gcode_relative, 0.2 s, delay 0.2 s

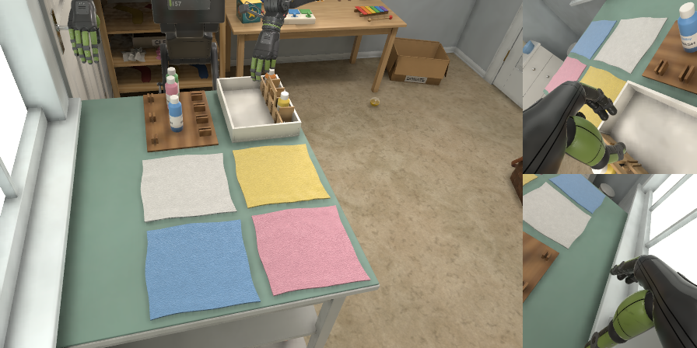R 500 -297 1062, 0 0 -100, 100 0 0, 96, tips 15 -12 123, 21 106 124, 4 106 125, -13 107 122, -28 104 102. L 535 203 983, 0 0 -100, -91 42 0, 41, tips 15 -19 124, 24 -74 125, 6 -75 125, -10 -40 66, -21 -39 59. Base. Camera 1691 -54 1682, -69 18 -70, 18 98 7

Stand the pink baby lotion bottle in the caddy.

T2 G91 G1 X-9.7 Y-36.1 Z0.8 A0.1 B0.0 C3.9 S41.3
T2 M100 (thumb) -0.1 1.2 0.0
